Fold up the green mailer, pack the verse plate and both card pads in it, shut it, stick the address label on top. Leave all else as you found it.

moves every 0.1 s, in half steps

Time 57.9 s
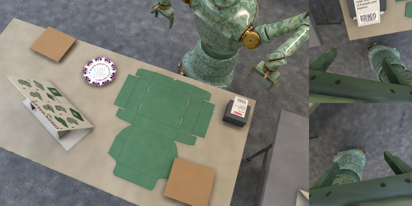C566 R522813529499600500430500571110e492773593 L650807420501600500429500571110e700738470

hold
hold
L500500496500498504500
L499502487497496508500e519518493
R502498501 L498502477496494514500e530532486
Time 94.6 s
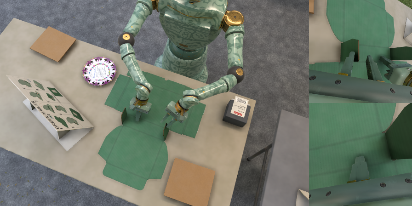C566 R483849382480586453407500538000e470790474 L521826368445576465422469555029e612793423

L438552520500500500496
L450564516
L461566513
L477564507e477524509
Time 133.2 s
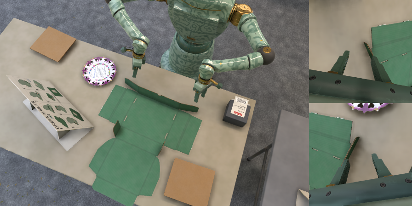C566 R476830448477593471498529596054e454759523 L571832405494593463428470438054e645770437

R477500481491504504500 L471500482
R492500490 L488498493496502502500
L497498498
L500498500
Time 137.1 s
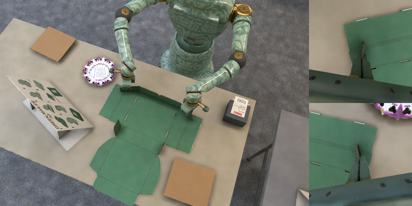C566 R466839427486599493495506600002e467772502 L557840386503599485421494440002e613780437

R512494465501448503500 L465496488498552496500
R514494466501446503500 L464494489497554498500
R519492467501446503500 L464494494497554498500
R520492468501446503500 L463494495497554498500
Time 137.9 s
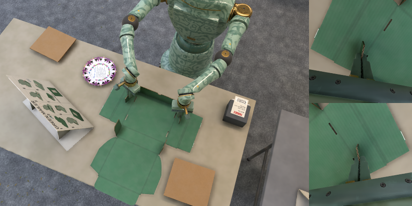C566 R472837414490598486425502566002e477777494 L543838383496599484401499514002e597783443

R533496481501446503500 L466498509496554500500
R533498485502446501500 L465498514497554498500
R534498488502446501500 L468498517497554498500
R534498491502446501500 L469498519497554501500
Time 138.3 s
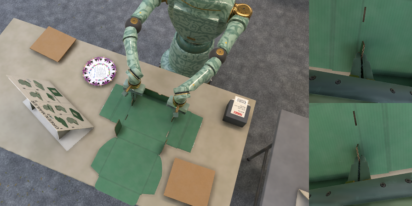C566 R479837410493598484405499531002e480779492 L536838385493599485415502552002e591784446

R536500495502446501500 L473500521497554501500
R536500499502446501500 L473500523497554501500
R534500502502446501500 L476500527497556501500
R535500505502446501500 L480500528497556501500e512500489
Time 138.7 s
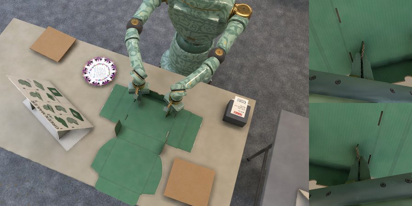C566 R486837409497598483400496492002e482781491 L530838390490599487442505581002e590785447

R534502510502446501500 L485502528500554500500e517498492
R532502513502444501500e493502503 L488502530500554500500e519502488
R531504515502444501500e492502505 L491502532500556500500
R530502519502444501500 L496500533499556502500
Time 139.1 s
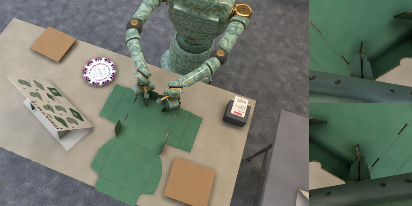C566 R493838411501599484412493454002e481781491 L527839397488599490478507597002e592785445

R527504524502444501500 L499502535499556502500
R524504525503446499500 L505504534502556501500
R521504527503446499500 L507504533502556501500
R517504525500452500500 L509502527502548501500
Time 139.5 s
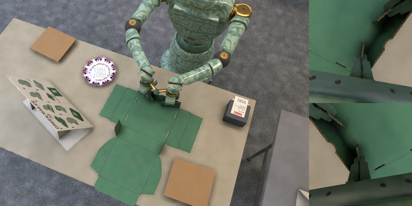C566 R499839416504599488437493423002e479783492 L527840404488599495518508598002e597787443

R499500509499488497500 L506500506502512501500
R485494490499522494500 L501496484504478505500
R476492478498542496500 L500494469506458506500
R473492476498550496500 L504494464504450505500
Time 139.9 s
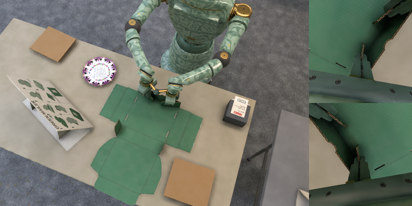C566 R498839415504599487430494429002e480783492 L527840403487599495509507599002e596787443

R470492481496552495500 L505494465502446504500
R467494484496554495500e501488498 L508494465502446504500
R465492488496554495500 L511496467502448504500
R465492488496552495500 L516494467502448504500
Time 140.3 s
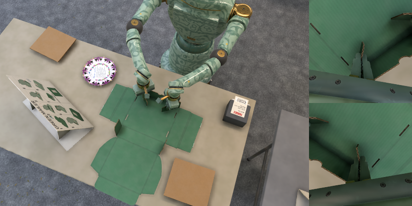C566 R492838411501599485408495461002e482781491 L527839396487599490471506595002e592785445

R465492492495552497500 L518494468502448504500
R465492495497552498500 L519496470502448504500
R464494496498552496500 L522498473503446502500
R465494499496552495528 L525498476503448502528
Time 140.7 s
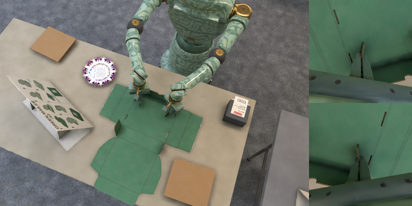C566 R485838410497599485400497498002e483781490 L531838389489598486437504577002e590784447

R467494503495550497500 L526498478503450502500
R471496505497546498500 L525496483503456502500
R482498505498528499500 L514496492502472501500
R493498503498510499500
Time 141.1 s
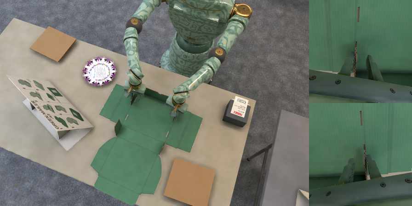C566 R479837410494599484404499529030e481780491 L535838385491598485416501555030e590784446

L500498500
hold
hold
L502498501
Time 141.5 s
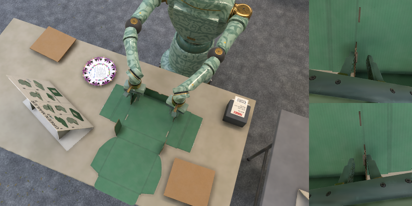C566 R479837410494598483404499529030e480780492 L535838385492598485416501554030e589784447

R502498501500500500505 L502496501500498500505
R498494503500506500500 L504492500499494502500
R496486507500512500516 L507484500499490502514
R493470512501518498500 L515466498502484501500e523478491
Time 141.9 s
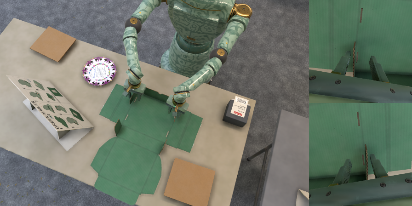C566 R479836411494598484406499533046e480779492 L536837385492598484414501551046e592783445

R493456515499520497504 L518448502502480501504e524466489
R497440517 L519430512502486501500e540460482
R503432514500504500500 L517422522
R503432507 L521430530
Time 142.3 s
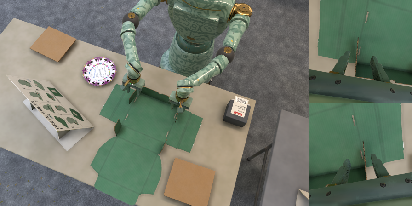C566 R478825413493598484409500542050e477772494 L540824387493598484409500542050e600776442

R502438501e512466496 L524444534500500500500
R500456500e511472498 L522462528
R499472502 L517478518
L508490510
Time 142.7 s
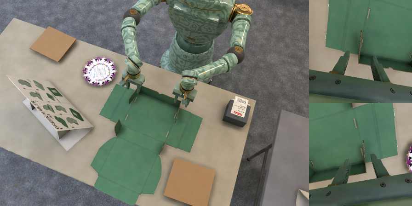C566 R478815414493598484409500541050e479767494 L544816392492598483409500542050e610771439

hold
R502498501
hold
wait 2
B501500500
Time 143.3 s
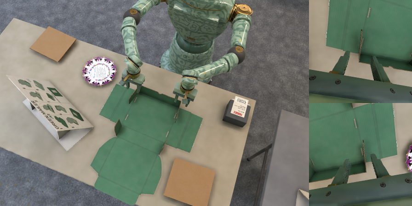C566 R478815413493598484409500541050e479766494 L544815393493598484409500542050e610771439

B503500500
B504500500
B505499499
B506499499
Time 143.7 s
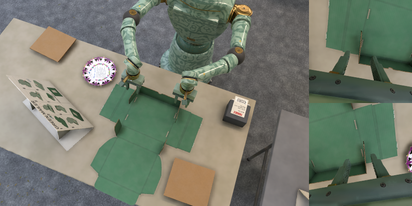C566 R478815412493598484409500541050e478767493 L544815391493598484409500542050e609771437

B508499499
B509499499
B509499499
B510499499
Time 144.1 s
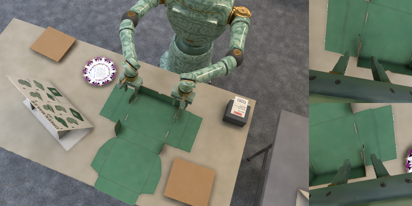C566 R475815409493598484409500542050e476767490 L541815388493598484409500542050e607771434

B512498499
B513498499
B513499499
B513499499
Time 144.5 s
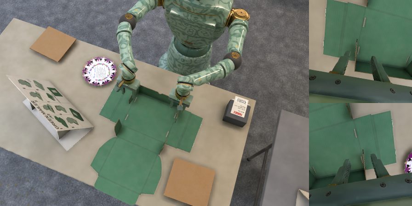C566 R472815405493598484409500542050e473767486 L538815384493598484410500543050e604771429

B514498498
B515498498
B515498498
B515498499
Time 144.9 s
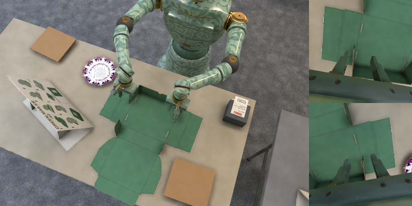C566 R468815400493598484410500543050e470767481 L534815379492598484410500543050e600771424

B515498499
B516498498
B516498498
B516498499
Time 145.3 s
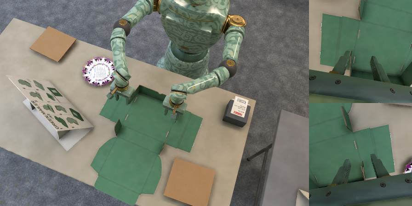C566 R465815396493598484410500543050e466767476 L530815374492598484410500543050e596771418

B516498499
B515498498
B515498498
B515498498
